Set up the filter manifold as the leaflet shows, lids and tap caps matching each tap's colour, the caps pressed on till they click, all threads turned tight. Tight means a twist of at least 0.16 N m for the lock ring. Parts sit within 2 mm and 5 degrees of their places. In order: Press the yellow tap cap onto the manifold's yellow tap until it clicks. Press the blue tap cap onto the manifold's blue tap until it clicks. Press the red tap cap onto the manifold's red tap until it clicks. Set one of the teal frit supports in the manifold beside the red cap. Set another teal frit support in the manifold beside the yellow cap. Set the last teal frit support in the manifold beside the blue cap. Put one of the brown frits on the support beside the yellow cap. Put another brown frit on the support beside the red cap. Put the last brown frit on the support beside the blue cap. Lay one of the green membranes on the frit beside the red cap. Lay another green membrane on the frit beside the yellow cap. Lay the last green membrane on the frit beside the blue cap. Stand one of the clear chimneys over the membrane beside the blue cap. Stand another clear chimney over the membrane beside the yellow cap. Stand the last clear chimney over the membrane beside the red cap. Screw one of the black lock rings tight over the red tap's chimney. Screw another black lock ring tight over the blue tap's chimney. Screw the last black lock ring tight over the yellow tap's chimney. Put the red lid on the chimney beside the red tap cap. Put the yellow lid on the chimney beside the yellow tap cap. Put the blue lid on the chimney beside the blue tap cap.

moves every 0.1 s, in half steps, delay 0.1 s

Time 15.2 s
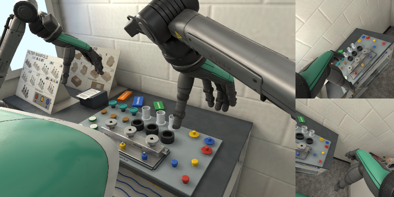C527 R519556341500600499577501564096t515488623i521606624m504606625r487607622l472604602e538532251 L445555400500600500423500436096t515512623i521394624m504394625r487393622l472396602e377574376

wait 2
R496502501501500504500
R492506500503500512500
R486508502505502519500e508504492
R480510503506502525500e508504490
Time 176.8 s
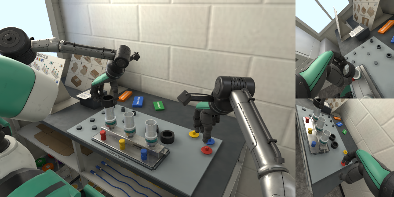C527 R534595376500600499491501600034t515522624i524571626m506572625r490540566l478539560e531569271 L454594438499600502585501447052t515488624i521420626m503421626r488428621l472425609e394535412

L497536499
L497544499499500498500
L499552498
L499556498
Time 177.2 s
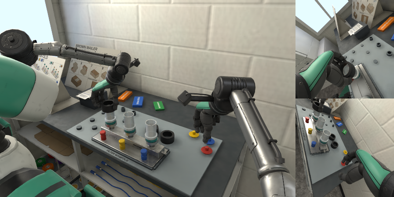C527 R535595376500600499491501600034t515522624i524571626m506572625r490540566l478539560e531569271 L453601438500600501584501446052t515488624i521420626m503421626r488428621l472425609e394538414

L499554498e511514507
L499548498
L499536498
L500524500
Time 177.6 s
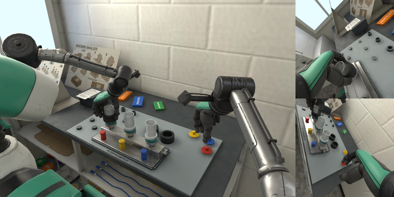C527 R535595376500600499491501600034t515522624i524571626m506572625r490540566l478539560e531569271 L453613438500600501584501446052t515488624i521420626m503421626r488428621l472425609e395541416

L500510500
hold
hold
L500502500500528500500t500480497i499512498m501508498
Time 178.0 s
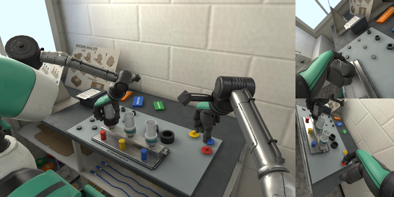C527 R535595376500600499491501600034t515522624i524571626m506572625r490540566l478539560e531569271 L453616438500600501584501446052t516489624i522420626m503422625r488428621l472425609e396542417

L500502500499558498500t500478497i499513498
L500502500499584498500e444482505
L501502502500602500500
L500502500500612500500
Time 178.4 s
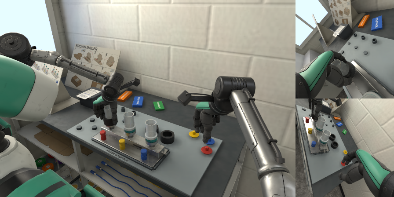C527 R534595376500600499491501600034t515522624i524571626m506572625r490540566l478539560e531569271 L454616438500600501552501414052t515488624i521421625m504422625r488428621l472425609e389540417

L500502500500614500500e391532529
L500502500500612500500
L502500499499612498500
L502500499499614498500e391570515
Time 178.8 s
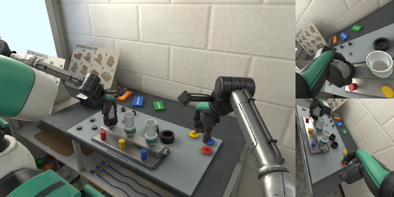C527 R534596376500600499491501600034t515522624i524571626m506572625r490540566l478539560e531569271 L454616438500600501483501402052t515489624i521421625m504422625r488428621l472425609e368545422

L500500500499612498500
L500500500502604499500
L500500500502594499500e460538500
L500500500499590498500
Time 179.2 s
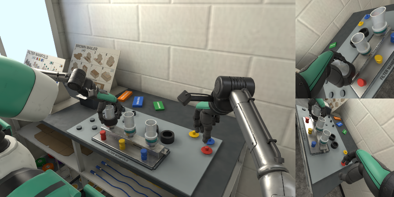C527 R534595376500600499491501600034t515522624i524571626m506572625r490540566l478539560e531569271 L454617437500600501413500452052t515488624i521421625m504422625r488428621l472425609e350558424

L500500500499590498500
L500500500499590498500
L500500500500594500500
L500500500500600500500
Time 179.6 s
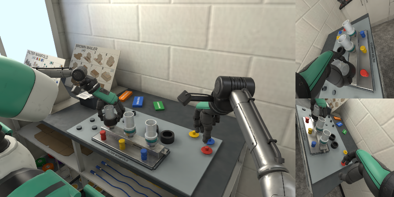C527 R534595376500600499491501600034t515522624i524571626m506572625r490540566l478539560e531569271 L454617437500600501401500515052t515488625i521421625m504422625r488428621l472425609e348565426

L500500500500606500500e569514523
L499500498500610500500
L499500498500612500500
L500500500499612503500e608508510
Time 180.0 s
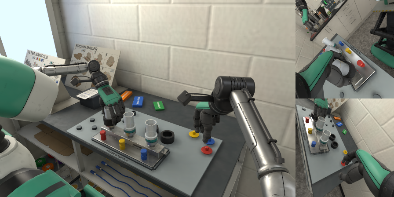C527 R534595376500600499491501600034t515522624i524571626m506572625r490540566l478539560e531569271 L454617437501600502440499580052t516488625i522421625m504422625r488428621l472425609e362569431

L500500500501612502500
L499500498501612502500e604498493
L500500500501596502500
L500498500502572503500
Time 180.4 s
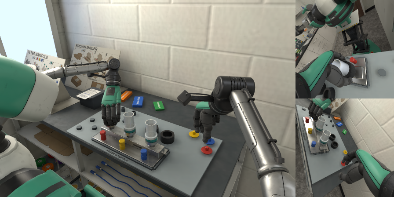C527 R534595376500600499491501600034t515522624i524571626m506572625r490540566l478539560e531569271 L454617437502600501517499599052t516488625i522421625m504422625r488428621l472425609e383570431

L500498500502542503500
hold
L500498500501504502500
hold
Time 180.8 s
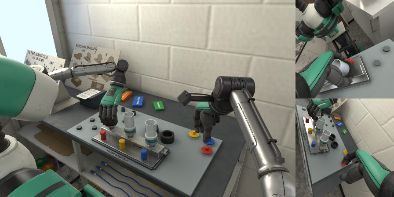C527 R534595376500600499491501600034t515522624i524571626m506572625r490540566l478539560e531569271 L454617437501600501541499591052t516488625i522421625m504422625r488428621l472425609e391570430

Lt499481498i499511499m501507499
L500498500501498502500t499492500i499505500m500503500
L500498500501494502500t500501500i500499500m500499500
L500498500500488500500t500501500r500499500l500499500e494496502
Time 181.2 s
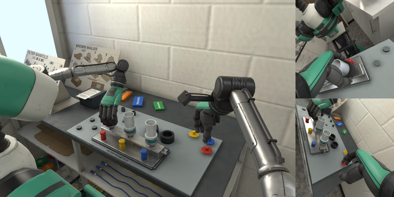C527 R535595376500600499491501600034t515522624i524571626m506572625r490540566l478539560e531569271 L454617437500600501541499591053t516489625i521420626m504421626r488428621l472425609e391570430

L500500500500478500500t500502500i500499500m500498500r500497500l500497500
L500500500500448500500t501502500i500498500m500498500r500496500l500496500
L498498501500412500500t501504500i500496500m500495500r500494500l500494500e426500511
L497498502500390500500t500506500i500493500m500492500r500487500l500487499
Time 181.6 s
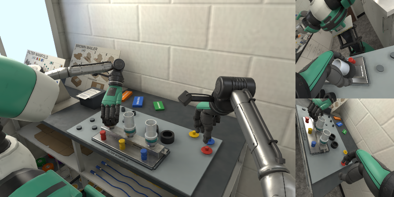C527 R535596376500600499491501600034t515522624i524571626m506572625r490540566l478539560e531569271 L454617437500600501513499599058t516491625i522418626m504419625r488425621l472422609e387570431

L498498501499386498500t499504500r500487500e392494502
L500498500501386497500t499501500
L500498500499386498500e391488484
L499498498499388498500i499500500
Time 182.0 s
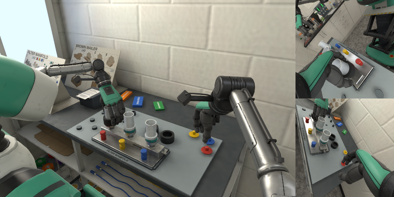C527 R534595376500600499491501600034t515522624i524571626m506572625r490540566l478539560e531569271 L454617438499600502436498576069t515496625i522411626m504412625r488412621l472410609e366569431

L499498498499390498500
L499500498501396497500e438472473
L500498500501406497500
L501498497502412499500
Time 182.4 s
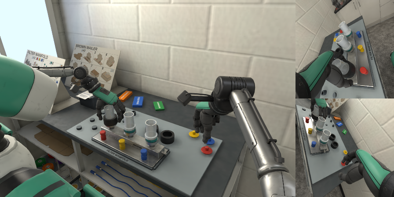C527 R534596376500600499491501600034t515522624i524571626m506572625r490540566l478539560e531569271 L453617437500600501400500509068t515495625i521411626m504411625r488411621l472410608e349565427

L501500497500414500500
L499500498500414500500e511484498
L500500500500406500500e528498511
L502498499500396500500
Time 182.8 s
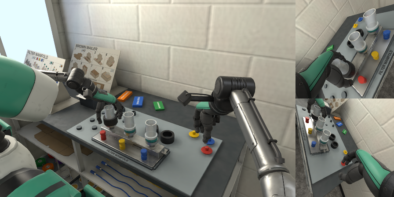C527 R534596376500600499491501600034t515522624i524571626m506572625r490540566l478539560e531569271 L453617437500600501415500448068t515495625i521411626m504411625r488411621l472410608e347560424

L503498501500388500500
L502500499501386502500e601458507
L502500499501386502500
L502500499501386502500e613464492
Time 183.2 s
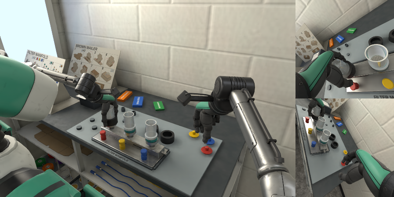C527 R534596376500600499491501600034t515522624i524571626m506572625r490540566l478539560e531569271 L454617437501600501479501402068t515495625i521411626m504411625r488411621l472410608e362555427

L499500498499386503500e609470486
L499500498499384503500
L500500496499398503500e585496484
L501500497499420503500e563488479
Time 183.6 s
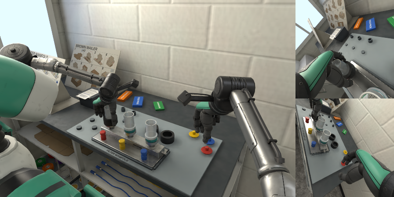C527 R535595376500600499491501600034t515522624i524571626m506572625r490540566l478539560e531569271 L454616437501600502559501419068t515495625i521411626m504411625r488411621l472410608e384550424

L499498498498450501500
L499500498498478501500
hold
L499500498500500500500
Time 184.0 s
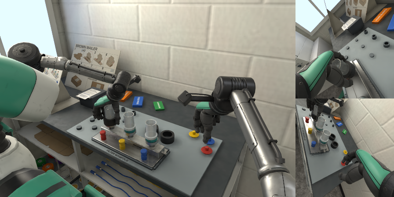C527 R535595376500600499491501600034t515522624i524571626m506572625r490540566l478539560e531569271 L454616437500600501581501441068t515495625i521411626m504411625r488411621l472410608e393549422

hold
hold
L500498500500504500500t500497500i500504500m500505500r500505500l500507501
L500498500500506500500
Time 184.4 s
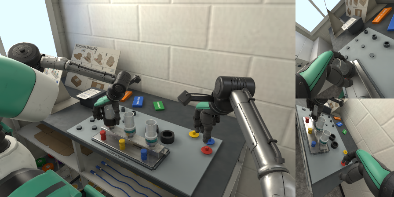C527 R535595376500600499491501600034t515522624i524571626m506572625r490540566l478539560e531569271 L454616437500600501580501440068t515495625i521412626m504411625r488411621l472410608e393549422

L500498500500506500500t500497500i500504500m500505500r500505500l500507500
L500500500500508500500t500497500i500504500m500505500r500505500l500505500
L500500500500512500500t500497500i500504500m500505500r500505500l500504500
L500498500500520500500t500497500i500504500m500505500r500505500l500505500
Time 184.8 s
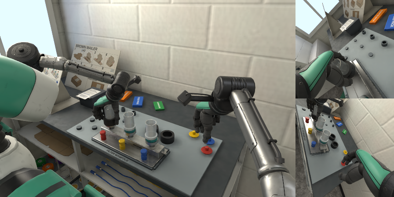C527 R535595376500600499491501600034t515522624i524571626m506572625r490540566l478539560e531569271 L454616437500600501577501436058t515491625i521417626m504418626r488418621l472419609e392549422

L500498500500534500500t500496500i501500500m500501500r500505500l500505500e478488499
L500500500500552500500r500505500l500505500
L500500500500576500500t500501500m501501500r500503500l500501500
L500500500500596500500t500493499i500505499m501504499l500498500e421498510
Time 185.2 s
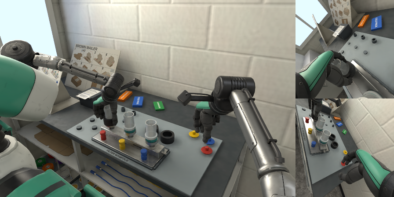C527 R535595376500600499491501600034t515522624i524571626m506572625r490540566l478539560e531569271 L454616437500600501553501415055t515489625i521417626m503419626r488424621l472425609e388547422

L500498500499604498500t500485498i499509499m501506498
L500498500499606498500t501478497i499512499m500508499e397518509
L500498500500608500500t501479497m500507499
L499498498502608499500t501477497i500512499m500509499r500502500l500502500e398538500
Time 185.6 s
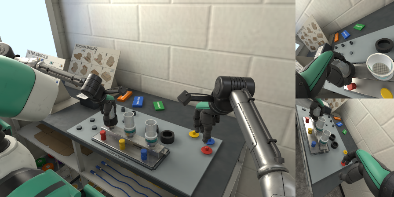C527 R534595376500600499491501600034t515522624i524571626m506572625r490540566l478539560e531569271 L454617437500600500480500402052t516487624i521419625m503420625r488425621l472423609e369549425

L500498500500604500500t501478496
L498498501500602500500m501510498
L498498501499598498500i499513499
L500498500499592498500e468532499
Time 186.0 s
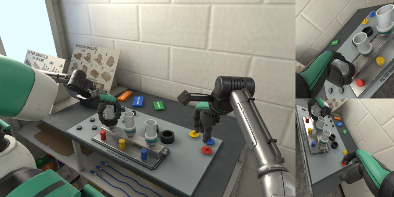C527 R534595376500600499491501600034t515522624i524571626m506572625r490540566l478539560e531569271 L454617437500600501417500444052t516486624i522419625m503420626r488427621l472425609e350558425

L500498500500590500500
L500498500500590500500
L500498500500590500500
L500498500500598500500
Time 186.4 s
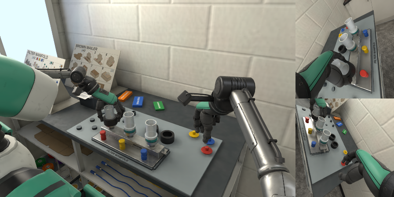C527 R535595376500600499491501600034t515522624i524571626m506572625r490540566l478539560e531569271 L454617437500600501400500507052t517487624i521419626m503420626r488427621l472425609e347564426

L500498500498606501500t498479496
L502498499498608501500e582516524
L502498499500608500500
L502498499501610502500e606504514
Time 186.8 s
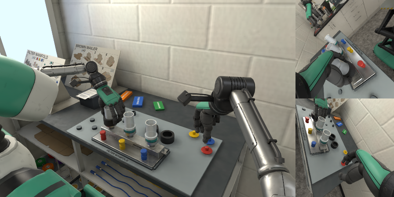C527 R534596376500600499491501600034t515522624i524571626m506572625r490540566l478539560e531569271 L454617437501600502432500573052t516486624i521419626m503420626r488427621l472425609e359569430

L502498499499610503500
L501498497499608503500e607496497
L501498497501604502500
L501496497502588503500
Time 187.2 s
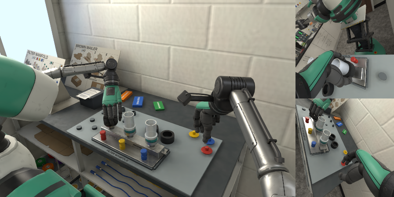C527 R535595376500600499491501600034t515522624i524571626m506572625r490540566l478539560e531569271 L454617437502600501504499600052t516486624i521419626m503420626r488427621l472425609e380571432

L501496497502564503500
L499496498501534502500
hold
hold
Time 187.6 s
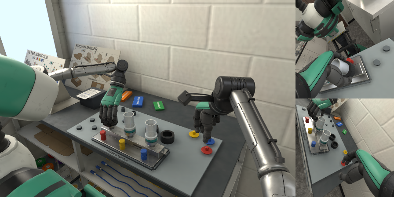C527 R535596376500600499491501600034t515522624i524571626m506572625r490540566l478539560e531569271 L454617437501600500541499591052t516487624i521419626m503420626r488427621l472425609e391571430

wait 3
L501494497
hold
hold
L499496498501498502500t499485498i500509499m501507499
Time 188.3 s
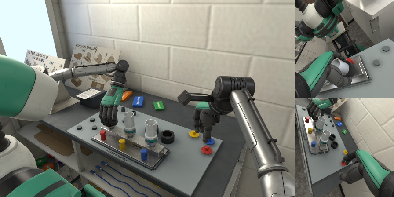C527 R535596376500600499491501600034t515522624i524571626m506572625r490540566l478539560e531569271 L454617437501600501541499591052t515487624i521419626m503420626r488427621l472425609e391571430

L499496498501494502500t500496500i500503500m500502500
L499496498500486500500t500501500i500499500m500499500r500499500l500499500e491490501
L499496498502474499500t500501500i500498500m500499500r500498500l500498500
L500498500502440499500t500501500i499498500m500498500r500497500l500497500
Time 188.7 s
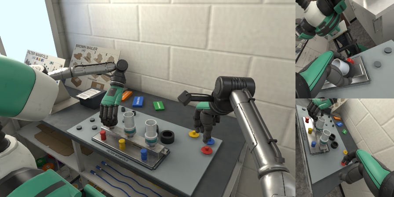C527 R535596376500600499491501600034t515522624i524571626m506572625r490540566l478539560e531569271 L454617437500600501534499594055t515489624i522418626m503419626r488426621l472424609e391570430

L500500500500406500500t501502500i500497500m500497500r500497500l500497500
L497500499499390498500t501506500i500494500m500493500r500492500l500492500e399502509
L497500499499386498500t500506500i500494500r500487500l501490500
L498498501499386498500t500504500i500497500e390492491
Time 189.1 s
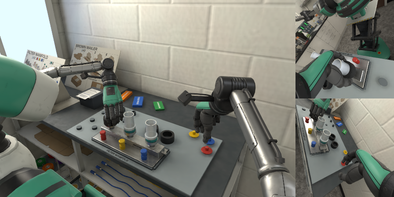C527 R535596376500600499491501600034t515522624i524571626m506572625r490540566l478539560e531569271 L454617437500600502468498595064t516493624i522413626m503414626r488420621l472418609e376570432

L498500501499386498500
Re499498498 L499500498499388498500m501499499e407484476
L499502498499390498500l500499500
L500500500499398498500t500499500e443470474
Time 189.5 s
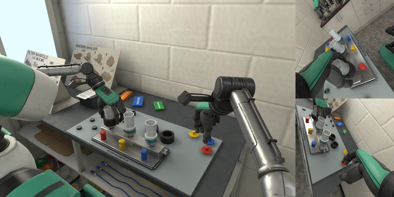C527 R534596376500600499491501600034t515522624i524571626m506572625r490540566l478539560e531569271 L454617437499600501409499541068t515495624i522411626m504412626r488411621l473412609e355568429

L500500500502408499500l500498500
L499498498502412499500
L499500498500414500500
L499500498500414500500e511494502
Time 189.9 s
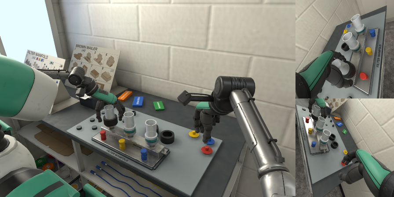C527 R534595376500600499491501600034t515522624i524571626m506572625r490540566l478539560e531569271 L454617437500600501403500474068t515495624i522411626m504411625r488411621l473411609e347562425

L500500500500404500500e530506514
L502502499500394500500
L503500501500388500500
L502498499501386502500e603454506
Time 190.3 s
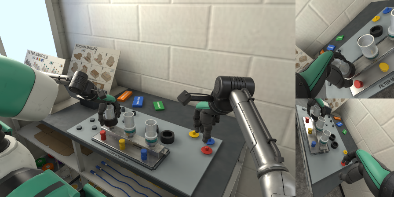C527 R534595376500600499491501600034t515522624i524571626m506572625r490540566l478539560e531569271 L453617437500600500445500417068t515495624i522411626m504411625r488411621l473411609e353560426

L502500499501386502500
L501500497501386502500e617464490
L499502498499384503500
L499500498499386503500e601488484
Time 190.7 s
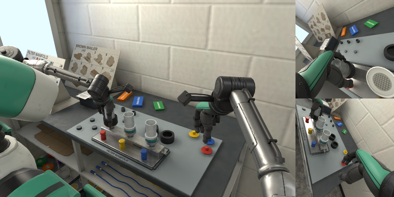C527 R535596376500600499491501600034t515522624i524571626m506572625r490540566l478539560e531569271 L454617437501600501525501403068t515495624i522411626m504411625r488411621l473411609e375552426

L501500497499404503500e582482477
L501500497499426503500e561480476
L499500498498454501500
L499498498
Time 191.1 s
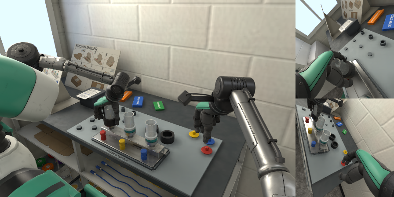C527 R535595376500600499491501600034t515522624i524571626m506572625r490540566l478539560e531569271 L454616437500600502578501438068t515495624i522411626m504411625r488411621l473411609e392549422

hold
hold
hold
hold
L500500500
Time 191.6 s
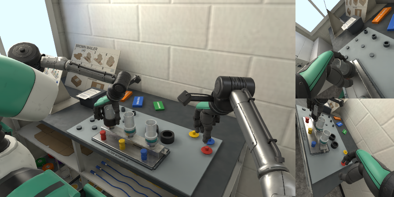C527 R535596376500600499491501600034t515522624i524571626m506572625r490540566l478539560e531569271 L454616437500600501580501440068t515495624i522411626m504411625r488411621l473411609e393549422

L500502500
hold
L500502500
hold
hold
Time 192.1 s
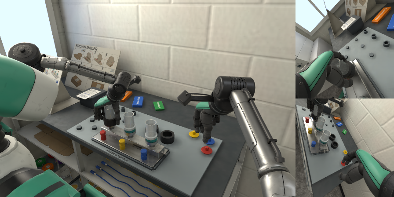C527 R535595376500600499491501600034t515522624i524571626m506572625r490540566l478539560e531569271 L454617437500600501580500440068t515495624i522411626m504411625r488411621l473411609e393549422

L500498500502502499500t500496500i499502499m500504500r500504500l499502500
L498496501502506499500t500495500i499503499m500505500r500505500l499503500
L498498501500506500500i500504500m500505500r500505500l499502500
L500498500500508500500t500495500i500506500m500505500r500505500l499499499
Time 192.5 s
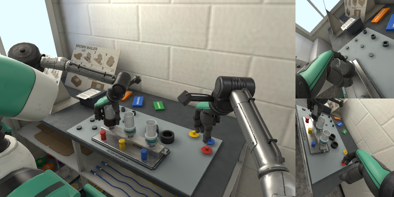C527 R535595376500600499491501600034t515522624i524571626m506572625r490540566l478539560e531569271 L454617437501600502579501439063t515492624i521414625m504414625r488414621l473416610e393549422

L500500500500512500500t500496500i500506500m500505500r500505500l499497498
L500498500500518500500t499496500i500505500m500505500r500505500l499496498
L500498500500534500500t499500500i500501500m499500500r500505500l499491498
L500500500500552500500t500491499i500504500m500501500l499492498e466490502
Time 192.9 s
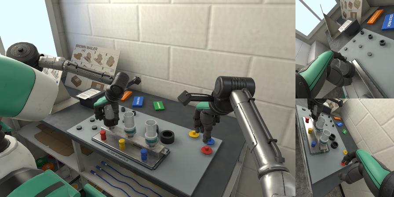C527 R535595376500600499491501600034t515522624i524571626m506572625r490540566l478539560e531569271 L454617437500600501573501432055t516489624i521418625m504419625r488420621l473418611e391548422

L500500500500576500500t501483498i500508499m500503499
L500500500500596500500t501477497i500512499m500505499l500498499e422492507
L498498501500606500500t501479497m500506499
L498498501500606500500t501478497i500513499m500508499r500502500
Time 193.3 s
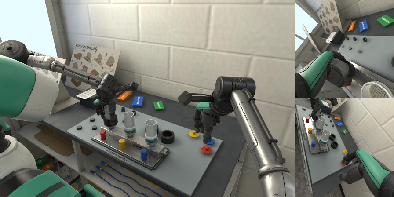C527 R535595376500600499491501600034t515522624i524571626m506572625r490540566l478539560e531569271 L454617437500600501528501404053t515487624i521418625m504419625r488423621l472411609e380547423

L498498501500606500500l500502500e393530506
L499498503500606500500m501507499
L498498501499606498500t501478496e405544496
L498498501499602498500
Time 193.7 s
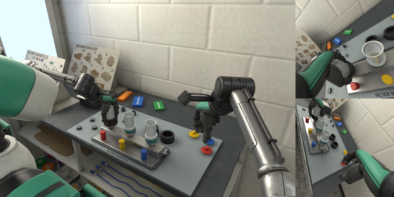C527 R535596376500600499491501600034t515522624i524571626m506572625r490540566l478539560e531569271 L454617437499600501452501412052t516487625i521419625m504420625r488425621l473413609e359553425

L499498503501596497500l500501500
L499498503499590498500
L499498503499586498500
L502498503500586500500t500479496l500501500
